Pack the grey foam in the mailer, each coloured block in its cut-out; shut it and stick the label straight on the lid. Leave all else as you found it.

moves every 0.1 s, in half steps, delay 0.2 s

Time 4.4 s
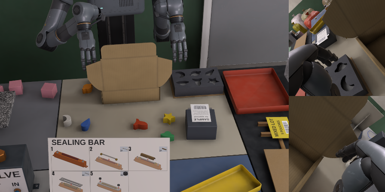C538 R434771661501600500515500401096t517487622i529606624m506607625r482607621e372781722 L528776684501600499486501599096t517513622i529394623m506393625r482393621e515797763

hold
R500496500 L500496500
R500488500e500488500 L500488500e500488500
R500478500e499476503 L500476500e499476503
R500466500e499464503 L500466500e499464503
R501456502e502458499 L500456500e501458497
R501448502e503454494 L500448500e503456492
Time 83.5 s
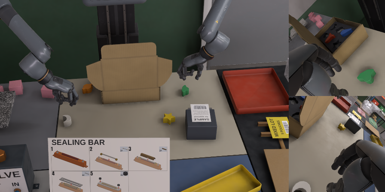C538 R413780598500600500600500501028t517524624i525569625m506569625r487540567e346680653 L544781639499600498599500489038t517481624i526426625m506426624r487460566e589677698

L520494435496462500500
L519496442496462500500
L520498449495462498500
L519500458496462497500
L515502465497462499500
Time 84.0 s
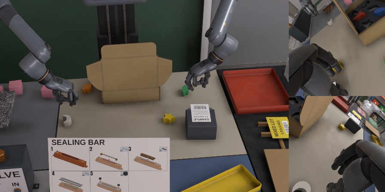C538 R413780598500600500600500501028t517524624i525569625m506569625r487540567e346680652 L549780621499600495597502524038t517481624i526426625m506426624r487460566e589679695

L512502471496464500500
L511504478496462497500
L509506486495462496500
L508506494495464496500
L504506500496468497500
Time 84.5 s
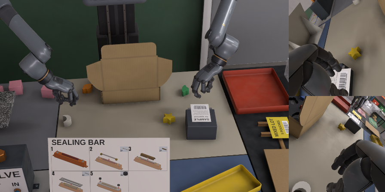C538 R413780598500600500600500501028t517524624i525569625m506569625r487540567e346680652 L554780612503600492583502556038t517481624i526426625m506426624r487460566e589678695

L499506503497472499500
L495506507497474499500
L493508513497470499500
L494508514496466497500
L495510521496462497500
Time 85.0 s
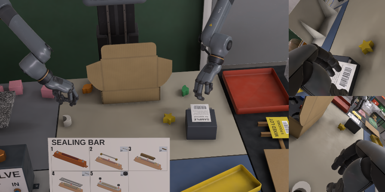C538 R413780598500600500600500501028t517524624i525569625m506569625r487540567e346680652 L554782611507599491563502577038t517481624i526426625m506426624r487460566e589679699

L492510524496462497500
L489512531497462495500
L486512534497462495500
L484512538498462496500
L480512540498462496500
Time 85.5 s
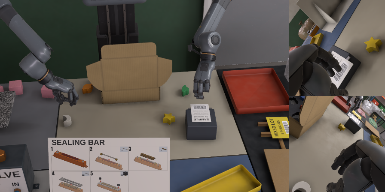C538 R413779598500600500600500501028t517524624i525569625m506569625r487540567e346680652 L552784617512599492535503594038t517481624i526426625m506426624r487460566e586696717

L479512542500462496500
L478512543500462496500
L478512543499464494500
L475514547500464496500
L477514551500462496500
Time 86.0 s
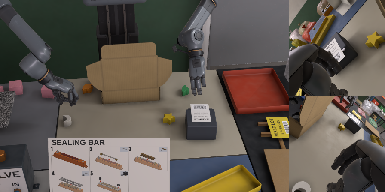C538 R413779598500600500600500501028t517524624i525569625m506569625r487540567e346680652 L548788628517599496499504600038t517481624i526426625m506426624r487460566e574713733

L478516552500464496500
L477516555500464496500
L477516555501462497500
L479516554503464496500
L481516550503468496500
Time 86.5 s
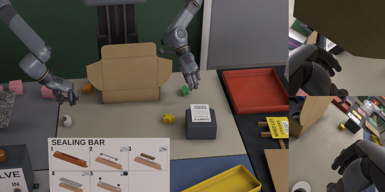C538 R413779598500600500600500501028t517524624i525569625m506569625r487540567e346680652 L542792642521598502465505594038t517481624i526426625m506426624r487460566e558723745

L487514539501476497500
L492510524501486497500
L498504513502494499500
L499502503
hold
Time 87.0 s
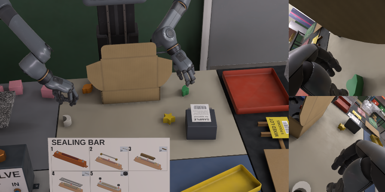C538 R413779598500600500600500501028t517524624i525569625m506569625r487540567e346680652 L538795654522597508443506582038t517481624i526426625m506426624r487460566e546727752

L499500498500500500500
Lt500502500i500498500m500498500
Lt500505500i500495500m500495500
hold
hold
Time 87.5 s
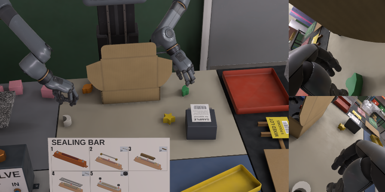C538 R413780598500600500600500501028t517524624i525569625m506569625r487540567e346680652 L538795654522597509442506581040t517482624i526425625m506425624r487460566e546727752

hold
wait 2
L501510502500502500500
L498524501500506500500
L498538501500508500500e511502492
L498546501500508500500
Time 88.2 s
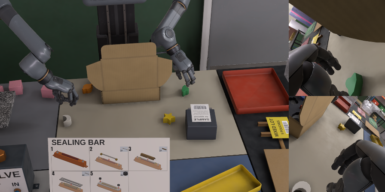C538 R413780598500600500600500501028t517524624i525569625m506569625r487540567e346680652 L538796654522597509443506582048t517485624i526421625m506421624r487460566e546727752

L498544501
L499532498
L500518500
hold
hold
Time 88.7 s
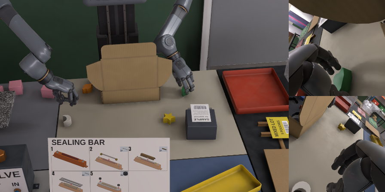C538 R413779598500600500600500501028t517524624i525569625m506569625r487540567e346680653 L538807654522597508447506585048t517485624i526421625m506421624r487460566e547729750

hold
Lt500493500i500505500m500504500
Lt500488500i499511500m500510500
Lt500488500i499512500m500511500
Lt500499500i500501500m500501500
Lt500495498i500500499m500501499r500500499
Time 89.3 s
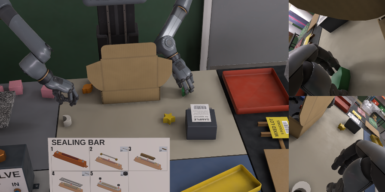C538 R413779598500600500600500501028t517524624i525569625m506569625r487540567e346680653 L538807654522597508447506585038t517480624i526426625m506425624r487460566e546729750

L500500500t501488497i500503499m500503499r500500497
Lt501485496i500506498m500506498
Lt501492498i500504499r500500497
Lt500497500i500503500m500503500r500500497
Lt500502502i500501501m500500501r500500497
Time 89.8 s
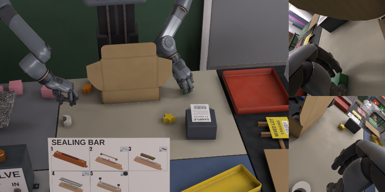C538 R413780598500600500600500501028t517524624i525569625m506569625r487540567e346680653 L538807654522597508447505585020t517468621i525432624m506431624r487460564e546729750

Lt499507503i500499501m500500502r500500504
Lt500503501i500499500m500500501
Lt499505501i500500501
Lm500501500r500500502
hold
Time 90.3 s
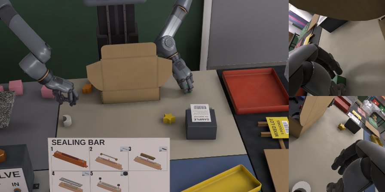C538 R413780598500600500600500501028t517524624i525569625m506569625r487540567e346680653 L538807654522597508447506585020t517470623i525434624m506433624r487460565e546729750

Li500499500
Lt500507500i501494499m500494500
Lt500512500i501488500m500489500
Lt500512500i501488500m500488500
hold
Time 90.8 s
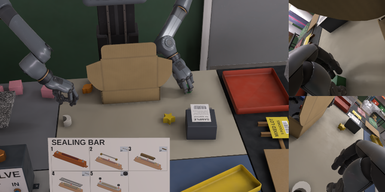C538 R413780598500600500600500501028t517524624i525569625m506569625r487540567e346680653 L538807654522597508447506585029t517476623i526431624m506430624r487460567e546729750

hold
hold
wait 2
L500494500
L500486500
L500472500
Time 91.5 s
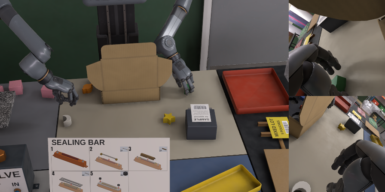C538 R413780598500600500600500501028t517524624i525569625m506569625r487540567e346680653 L538807654522597508447506585049t516486623i527420625m506420624r487460567e546729750

L500454500
L500444500
L500442500
L500452500
L502468499e508492503
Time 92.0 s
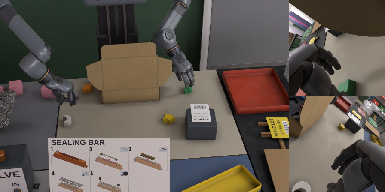C538 R413780598500600500600500501028t517524624i525569625m506569625r487540567e346680653 L538797654522597507447506585049t516486623i527420625m506420624r487460567e547726752

L502482499
hold
hold
R500498500
R500488504 L501494497500504500500t500504500i500496500m500496500
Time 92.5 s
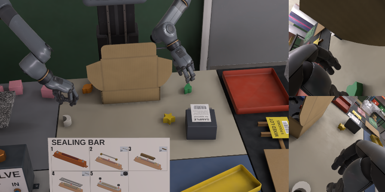C538 R413780598500600500600500501028t517524624i525569625m506569625r487540567e346680653 L538791654522597507447506585049t516486623i527420625m506420624r487460567e548724753

R498474510 L501488493500510500500
R498452517 L505482488500520500500
R499430523 L507476483500528500500
R499412528 L507472478501532502500
R499406532 L506474477501534502500
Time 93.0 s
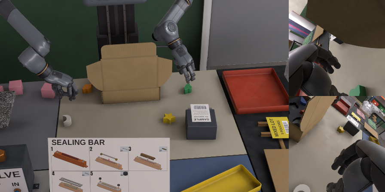C538 R413772600500600499600500501028t517524624i525569625m506569625r487540567e344676655 L538788652523597505456505590056t516489623i527417625m506417624r487460567e551723753

R496410531 L505476475500536500500e554462483
R496422527 L505478475500538500500e556458477
R499444519 L502482474501538502500e553456477
R501466511 L500482475501536502500e548458475
R500484504 L500482475500536500500e546456471
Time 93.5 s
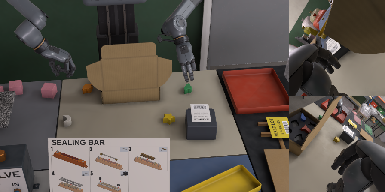C538 R412749608500600499600500501028t517524624i525569625m506569625r487540567e339663667 L540781646523597498488504599056t516489623i527417625m506417624r487460567e565713749

L500484475500536500500
L499484473500538500500
R500500500 L499484473501536502500
L499484473501536502500
L499486473500536500500
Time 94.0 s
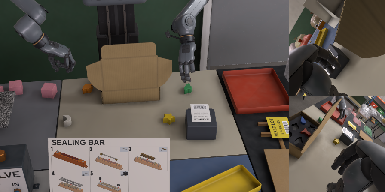C538 R412746609500600500600500501028t517524624i525569625m506569625r487540567e339661670 L539777638522597491522504597056t516489623i527417625m506417624r487460567e577701740

L498486474500538500500
L497486472501538502500
L495486473501536502500
L495486473500536500500
L493486474500538500500
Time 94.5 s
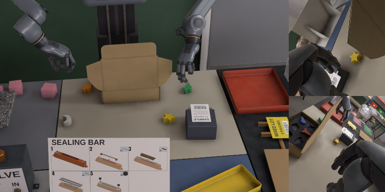C538 R412746609500600500600500501028t517524624i525569625m506569625r487540567e339661670 L538773631517597485554503584056t516489623i527417625m506417624r487460567e586687726

L493486474500536500500
L494486476501534502500
L494486476501534502500
L496484475500532500500
L495486478501530497500
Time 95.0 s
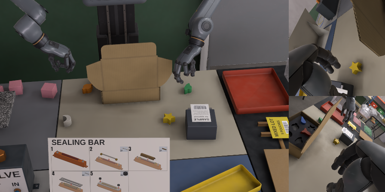C538 R412746609500600500600500501028t517524624i525569625m506569625r487540567e339661670 L536769624512597481579503561056t516489623i527417625m506417624r487460567e589672710

L492488480502532499500
L487488480500536500500
L484486479500538500500
L485486481503538501500
L484486479503538501500
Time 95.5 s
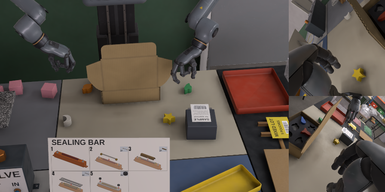C538 R412746609500600500600500501028t517524624i525569625m506569625r487540567e339661670 L534766618507597477594502535056t516489623i527417625m506417624r487460567e588667699

L484490482500538500500
L484492482500538500500
L484492483500536500500
L484492483500538500500
L485494485500538500500
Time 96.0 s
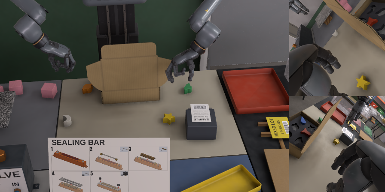C538 R412746609500600500600500501028t517524624i525569625m506569625r487540567e339661670 L529763613499597477600501500056t516489623i527417625m506417624r487460567e588673692

L484496486500536500500
L485498488500536500500
L484500491500536500500
L484502491500536500500
L482502491499538498500
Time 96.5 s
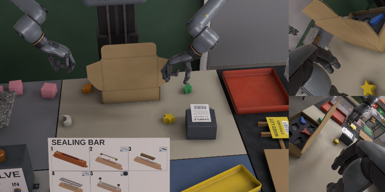C538 R412746609500600500600500501028t517524624i525569625m506569625r487540567e339661670 L525762609491597479594501466056t516489623i527417625m506417624r487460567e586682683

L483504493499538498500
L484504495499534498500
L485506497500532500500
L487506498500528500500
L492504497500518500500
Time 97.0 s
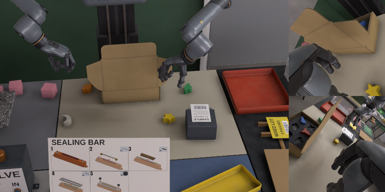C538 R412746609500600500600500501028t517524624i525569625m506569625r487540567e339661670 L520762607486597482578500437056t516489623i527417625m506417624r487460567e582688673

L495500498500510500500
hold
hold
hold
R500506500e502502499 L500508500e501502497
R500518500e502514499 L500520500e501514497
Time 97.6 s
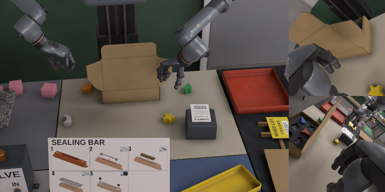C538 R412746609500600500600500501028t517524624i525569625m506569625r487540567e339661670 L518763607483597484569500428056t516489623i527417625m506417624r487460567e579691669

R500532500e500532500 L500532500e499530498
R500544500e500542500 L500542500e497542499
R500556500e501548497 L500554500e497550499
R500552500e499548498 L500552500e499550498
R500548500e500546500 L500548500e499546498
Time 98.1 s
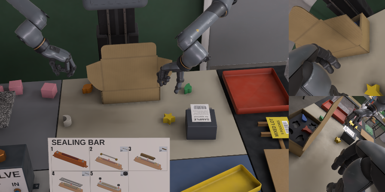C538 R412753609500600500600500501028t517524624i525569625m506569625r487540567e339667669 L518770607483597484569500428056t516489623i527417625m506417624r487460567e579697669

R500546500e500544500 L500546500e499546498
R500542500e498544501 L500542500e500544500
R500538500e499540503 L500538500e500540500
R499540503e499542503 L500540500e500542500
R500542500e500542500 L500542500e500544500
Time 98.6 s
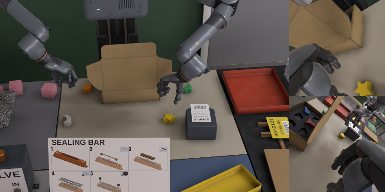C538 R412766609500600500600500501028t517524624i525569625m506569625r487540567e339679669 L518783607483597484569500428056t516489623i527417625m506417624r487460567e579710669

R500544500e500542500 L498542501e500544500
R500538500e499542503 L500538500e500540500
R500528500e498536505 L500530500e503534501
R500516500e500522504 L501516502e501524502
Le500510500
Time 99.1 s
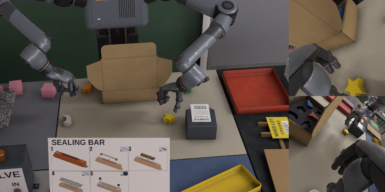C538 R412777609500600500600500501028t517524624i525569625m506569625r487540567e339691669 L518794607483597484569500428056t516489623i527417625m506417624r487460567e579721669

R501500502
hold
hold
L499504498
L500512496500502500500
